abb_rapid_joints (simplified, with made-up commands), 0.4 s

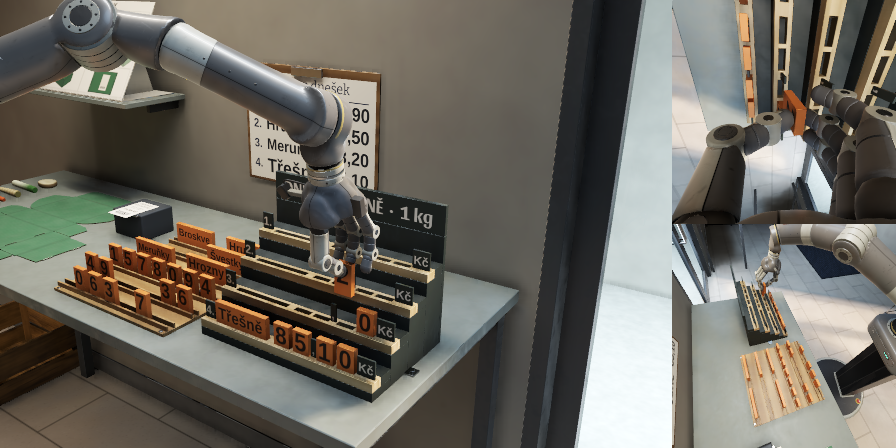R joints 25 62 -38 60 27 77 -101, 639 -472 1050, 20 6 -98, 95 24 21, 7, tips 0 -1 170, 30 39 178, 0 30 179, -30 37 178. Torso joints 901. Camera -56 -1275 1517, 61 71 -34, 76 -65 0
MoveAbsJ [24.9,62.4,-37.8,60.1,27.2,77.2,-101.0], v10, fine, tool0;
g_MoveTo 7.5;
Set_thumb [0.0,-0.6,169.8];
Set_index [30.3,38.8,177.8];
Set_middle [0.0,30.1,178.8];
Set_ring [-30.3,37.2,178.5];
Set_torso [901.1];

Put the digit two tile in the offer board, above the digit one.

MoveAbsJ [26.3,66.0,-35.5,60.0,30.6,71.8,-100.9], v150, fine, tool0;
g_MoveTo 0.0;
Set_thumb [0.0,0.5,168.8];
Set_index [30.3,38.3,178.4];
Set_middle [0.0,25.8,177.9];
Set_ring [-30.3,36.9,178.4];
